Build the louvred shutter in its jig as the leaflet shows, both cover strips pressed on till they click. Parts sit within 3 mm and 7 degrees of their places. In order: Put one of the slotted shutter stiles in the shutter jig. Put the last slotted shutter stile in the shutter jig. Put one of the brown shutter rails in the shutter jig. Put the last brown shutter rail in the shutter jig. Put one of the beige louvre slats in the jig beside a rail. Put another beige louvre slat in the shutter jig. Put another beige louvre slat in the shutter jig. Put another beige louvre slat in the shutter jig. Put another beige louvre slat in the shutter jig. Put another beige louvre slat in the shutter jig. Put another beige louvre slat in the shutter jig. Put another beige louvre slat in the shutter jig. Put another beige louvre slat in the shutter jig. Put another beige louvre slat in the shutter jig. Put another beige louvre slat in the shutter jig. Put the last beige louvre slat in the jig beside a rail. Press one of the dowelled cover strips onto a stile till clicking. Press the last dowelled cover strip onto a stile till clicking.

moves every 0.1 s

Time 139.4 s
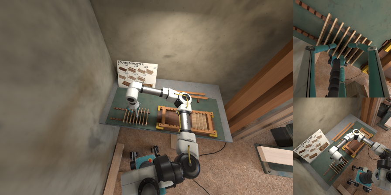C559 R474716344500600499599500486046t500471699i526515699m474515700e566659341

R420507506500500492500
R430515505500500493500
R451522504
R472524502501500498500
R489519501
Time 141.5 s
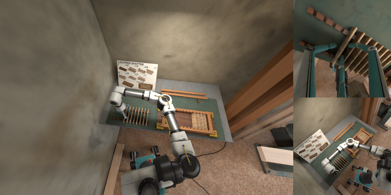C559 R453733347509600499599491485046t500471699i526515699m474515700e535663340

Rt500513500i492495500m508495500
Rt500511501
Rt500511501i493496500
Rt500513499
Rt500514498
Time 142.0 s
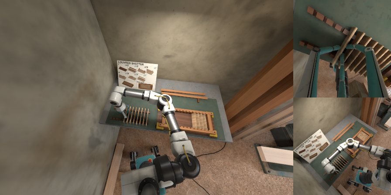C559 R453733347509600499599491485021t500489700i517510699m482510699e535663340

hold
Rt500505499
Rt500507499i500498500
Rt500509498i500497500m501497499
Rt500510498i500496500m501496500
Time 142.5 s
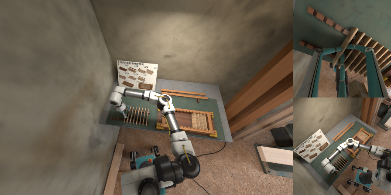C559 R453733347509600499599491485018t500495699i518512700m482512700e535663340

Rt500510497i499495500m502494500
Rt500511496i498493499m502493499
Rt500511494i498492498m502491498
hold
hold
hold
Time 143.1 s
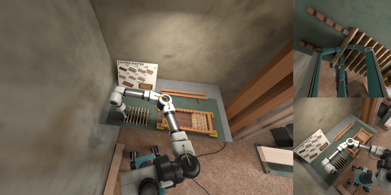C559 R453733347509600499599491485017t500496698i517511700m483511700e535663340

hold
hold
R499489498
R500477498
R501461498
R507452498500500501500
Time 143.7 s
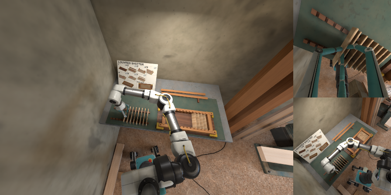C559 R453726347509600499599491485017t500496698i517511700m483511700e535660340

R526453496500500503500e532470506
R548463494500500505500e559475506
R569476492500500507500
R580488490500500508500
R585496489500500508500
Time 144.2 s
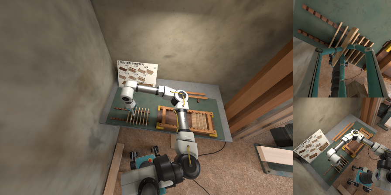C559 R475714345500600500599500485017t500496698i517511700m483511700e560653342

R586498489500500508500
R586499488500499508500
R586498488500499508500
R586499488500499508500
R586499488500500508500
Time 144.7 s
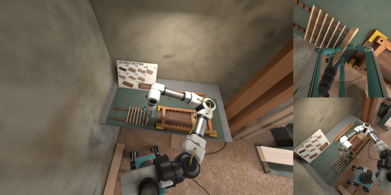C559 R510714340487599501598513486017t500496698i517511700m483511700e601657328

R586499489500500508500
R586499488500500508500
R586498489500499509500
R586499489500499509500
R587499489500499509500
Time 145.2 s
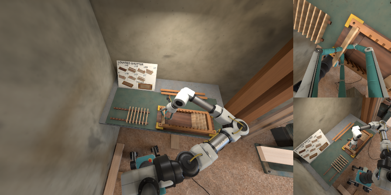C559 R544714336474596501596526487017t500496698i517511700m483511700e634656293

R587499489501500508500
R587499489501500508500
R586498489501500508500e517476411
R586499489500500508500e509482424
R586499489501500509500e503487435
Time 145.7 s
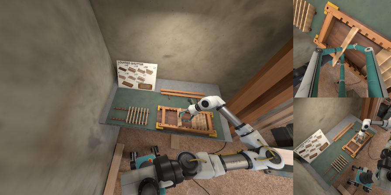C559 R579714333462593502592538487017t500496698i517511700m483511700e646646254

R587499489501500509500e500490447
R586500489501499509500e499494459
R580501490501499508500
R570503491501499507500
R546509493500500505500
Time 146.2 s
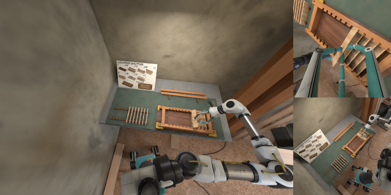C559 R611715329451587503586549489017t500496698i517511700m483511700e645643238

R523513496500500503500
R505513499
R498509500
hold
R497501499
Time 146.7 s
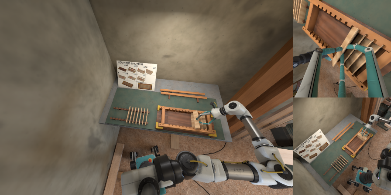C559 R614719329449586503585551489017t500496698i517511700m483511700e645644238

hold
hold
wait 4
R498498499
hold
hold
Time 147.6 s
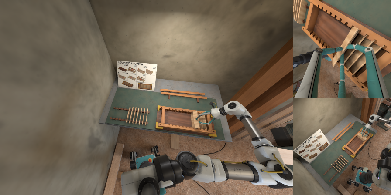C559 R613719329449586503585551488017t500496698i517511700m483511700e645644238

hold
hold
R498499499501500498500
R496500500501500496500
R495501500501499496500
R494502500
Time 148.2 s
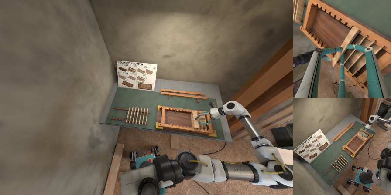C559 R613720329452588503587548489017t500496698i517511700m483511700e645643238

R495503501
R496503501500500499500
R496503501
R495502500501501499500
R495503498502502500500
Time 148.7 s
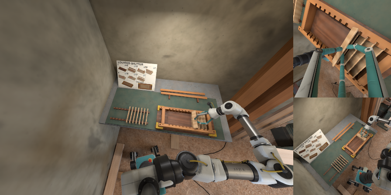C559 R611722330453588504588547489017t500496698i517511700m482510700e645643238

R494503496503503500500
R494504497503503500500
R494504498
R494504499
R495504500
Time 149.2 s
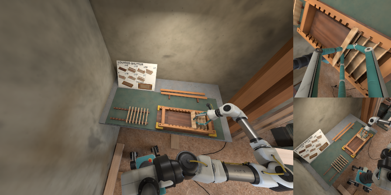C559 R609724330453588507587547488017t500496698i517511700m483511700e645643236

R494504500
R494504500
R494504499
R494504499
R494504499
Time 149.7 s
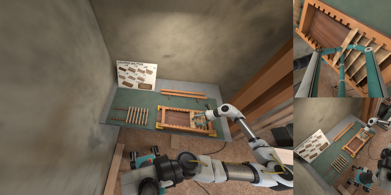C559 R607726330453588507587547488017t500496698i517511700m483511700e645643237

R494504500
R494504500
R494504499
hold
R497500499
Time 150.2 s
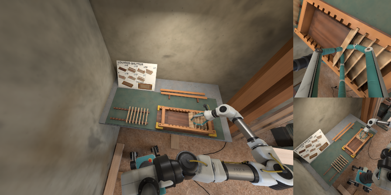C559 R605728330453588507587547488017t500496698i517511700m483511700e645643237

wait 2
R499498499t500500501i500499500m500499500
R500497499t500500501i500499500m500499500
Rt500499500i501500500m499500500
R502495499t500499499i502500500m498500500
R507488498t500499499i503501500m498501500e500503497
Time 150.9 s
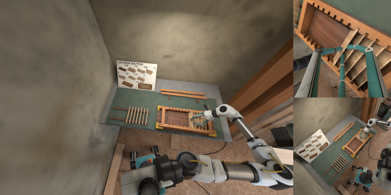C559 R606728330453588507587548488021t500494699i518512700m482512700e645643237

R511480497t500498500i503501500m497501500e499501495
R505471497500500499500t500489500i507503499m494503499e499500496
R492467499500500497500t500480501i510505500m490505500e499497499
R465473503499500495500t500481501m492504500e501499508
R440483505499500493500i504501500m496501500e502501520
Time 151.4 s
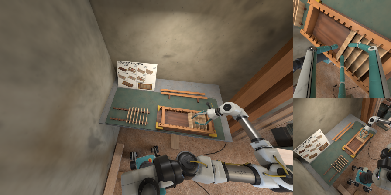C559 R605717330455589507588545488048t500475699i529517700m472517700e645642235

R421492508499499492500t500496500i499499500m501499500e503503534
R414496509499500491500i497498500m503498500e502508547
R413497508499500491500i496498500e500513558
R413498508499500491500
R413498508499500491500
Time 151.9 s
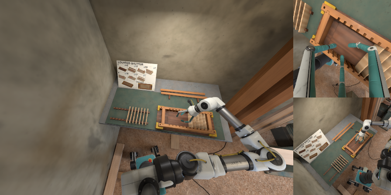C559 R573716334467594505593533487047t500471699i526515700m474515700e646646256

R412498509499500492500
R412498509499501492500
R412498508499501492500e455526601
R412497508499500491500e442521602
R413498508499500491500
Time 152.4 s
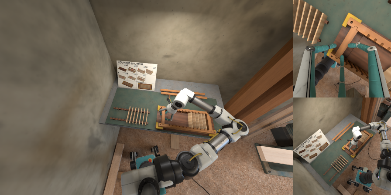C559 R538717337479598503597521487046t500471699i525515700m474515700e632658297

R413498508499500491500
R413498507499500491500
R412498507499500491500
R412498507500500491500
R412498508500500491500e402494547
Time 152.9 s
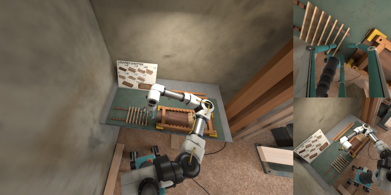C559 R504716341492600501599508486046t500471699i525515700m474515700e596661330

R413498507500500491500e402491536
R413499507500500491500e400490526
R414501507499500492500e403484517
R422509506500500493500e413483508
R435516505500500494500e428489502
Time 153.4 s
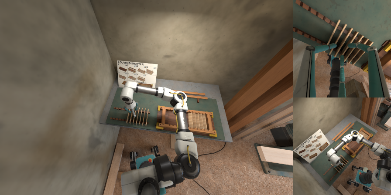C559 R471717345505600498599495486046t500471699i525515700m474515700e555655342

R457522503
R476523502
R491518501501500500500
R497511500
R499505499
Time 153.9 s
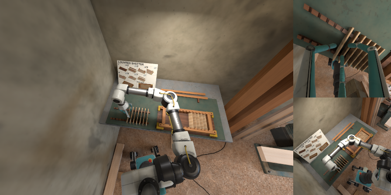C559 R460725346509600499599491486046t500471699i525515700m474515700e542656341

R499503498
hold
hold
hold
hold
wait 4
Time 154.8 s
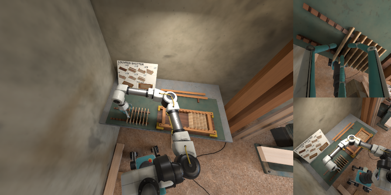C559 R460726346509600499599491486046t500471699i525515700m474515700e542657341

R500507498
R500515498500501500500
R500520498
R500519499
R500513499
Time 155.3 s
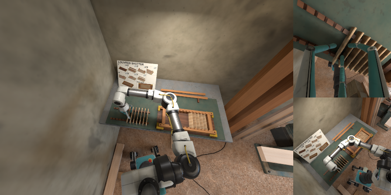C559 R460732345509600499599491485046t500471699i525515700m474515700e542660341

hold
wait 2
R499499499
hold
Rt500511501i492495500m509495500
hold
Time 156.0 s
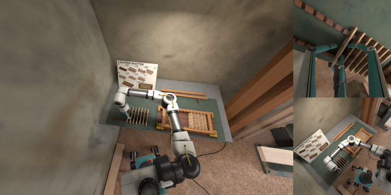C559 R460733346509600499599491485036t500477700i522513700m478513700e543661341

Rt500512501
Rt500514499
Rt500514498
hold
Rt500505499
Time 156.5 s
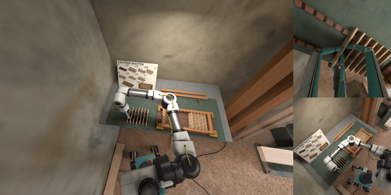C559 R460733346509600499599491485019t500493699i517511700m483511700e543661341

Rt500507498m500498499
Rt500509497i499497499
Rt500510496i499496499m500496498
Rt500511496i499495499m500494498
Rt500511496i499493499m500493499
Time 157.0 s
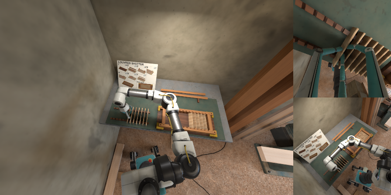C559 R460733346509600499599491485018t500496699i517511700m482512699e543661341

Ri499492499m501491499
hold
R500497499
R500489499
R500477499
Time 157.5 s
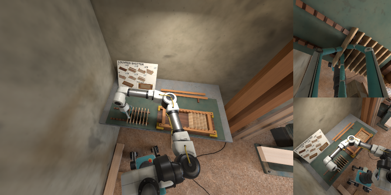C559 R460732346509600499599491485018t500496699i518511700m482511699e543660341

R501462498
R506452497500500501500
R525453496500500503500
R547462494500500505500
R568477492500500507500
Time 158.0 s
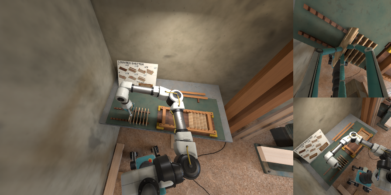C559 R470715345505600499599495486018t500496699i517511700m482511699e552653342

R580488490500500508500
R585495489500500509500
R586498489500500509500
R586498489500499509500
R586499489500499509500
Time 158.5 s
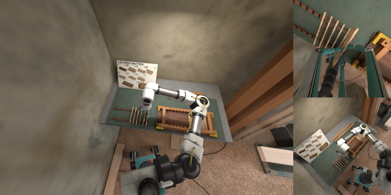C559 R503714341491600500599509486018t500496699i517511700m482511699e592656333

R586498489501499508500
R586499488501500508500e595500422
R586499488500500509500e587495411
R586499489500500509500e577491403
R586499489500500509500
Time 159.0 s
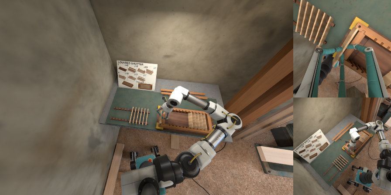C559 R537714337477597501596523487018t500496699i517511700m482511699e629656301

R586498489500499509500
R586498489500499509500
R586498490501500509500
R586499490501500509500e518480410
R586499490501500509500e510484421
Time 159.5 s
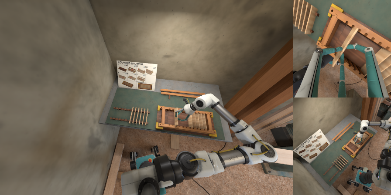C559 R571714333464593502593536487018t500496699i517511700m482511699e645648261

R586499489501499509500e504488434
R585499489501499509500e501492446
R580501490501499508500
R570503491501500508500
R547510494
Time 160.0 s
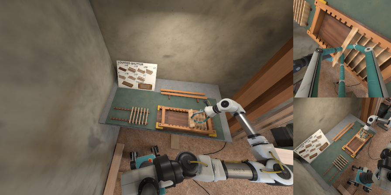C559 R603714330452588503587548488018t500496699i517511700m482511699e645645240

R523514497500500503500
R505513499
R498508500500500500500
R497503499
R497501498
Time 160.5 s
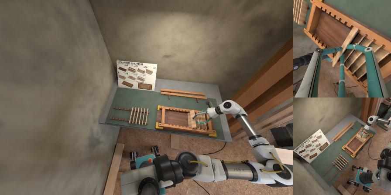C559 R606719330451587503586549488018t500496699i517511700m482511699e645645239

hold
hold
hold
R499499499501500501500
R498500499502500503500
R498501500504501506500
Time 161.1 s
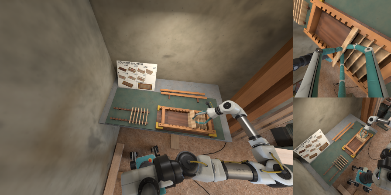C559 R606719330450586503586550489018t500496699i517511700m482511699e645645238

R498502500
R497502499
R496502499
R495502500
R496502500
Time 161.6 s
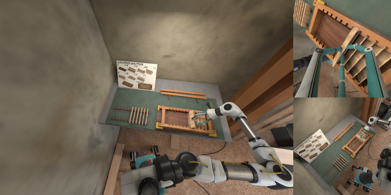C559 R605720330446584506583554489018t500496699i517511700m482511699e645645237

R496503501
R496503501
R495503500501501500500
R495503498502502500500
R494503497503503500500
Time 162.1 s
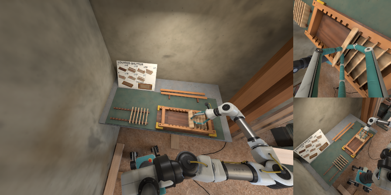C559 R603722331446584507583554489017t500495699i517511700m482510699e645645237

R494504497503502500500
R494504498
R495504499
R494504499
R494504499
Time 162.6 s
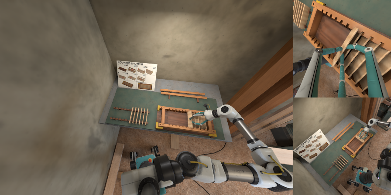C559 R601724331446584510583555489017t500495699i517511700m482510699e645645235

R494504500
R494504500
R494504500
R494504499
R494504499
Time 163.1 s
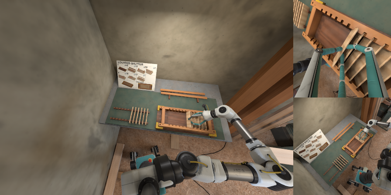C559 R599727331446584510583555489017t500496699i517511700m482510699e645645236

R494505500
R494504500
hold
Rt500501500i500499500m501500501
Ri500498500m501499501
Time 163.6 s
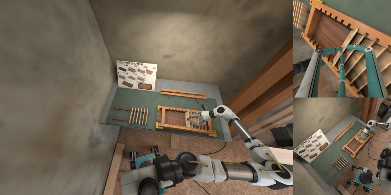C559 R598728332447584510583554489019t500495699i518512700m482511700e645646237

R499499499t500502499i500496499
Rt500503498i499494499
R499499499t500505497i499493498m501497500
Rt500506497i499492498m502496499
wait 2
Rt500501500i499499500m500500499
R499498499i500499500m500500499
Rt500500499i500499500m500500501
R501497499t500499500i501500500m499500501
R502495498t500498500i502500500m498501501
R507489498t500498500i503501499m497501499
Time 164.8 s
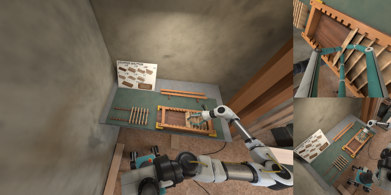C559 R599728331447584510583554489021t500493699i519512700m482511700e645645237

R511481497t500497500i504501500m496502500
R506471498500500499500t500485501i509504500m491504499
R492466499500500497500t500480501i511505500m490506500
R465473502499500494500t500483501i507504500m494503500
R440483505498500491500t500492500i502501500m499500500
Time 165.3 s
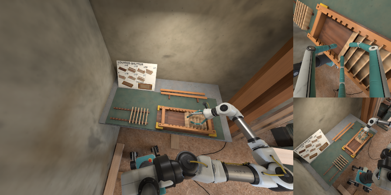C559 R595718332450586510585551489051t500472700i530517699m471517700e645644236

R421492508498500489500i498499500m503498500e503505540
R414496509498500489500i497498500
R413497508499500489500i496498500
R413497508499500489500
R412497508498500489500
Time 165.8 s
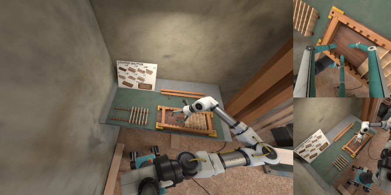C559 R562717335465593507592536488046t500471699i526515699m474515700e645647258

R412497508498500489500
R412498508498501489500
R412498508499501489500e447522606
R412497508499501489500e434515603
R412497508499500489500e422508596
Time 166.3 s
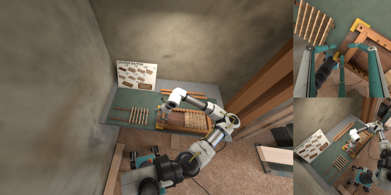C559 R528717339480598504597521486046t500471699i525515699m474515700e628658302

R412498507499500489500e412504587
R412498507499500489500
R412498507499500489500
R412498507499500489500
R412498507499500489500
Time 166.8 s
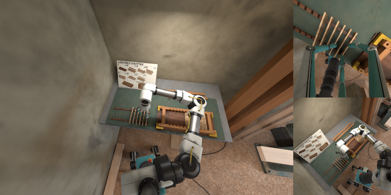C559 R494717342496600501599504486046t500471699i525515699m474515700e588658334

R414501506499500489500
R423508505499500490500
R435517504499500492500
R457522503500500495500
R476523501
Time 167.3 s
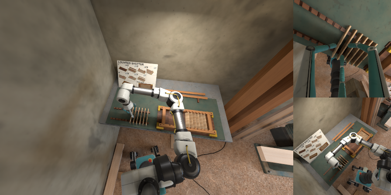C559 R469722344509600499599491486046t500471699i525515699m474515700e552657342

R491518500
R497511499
R499506499
hold
hold
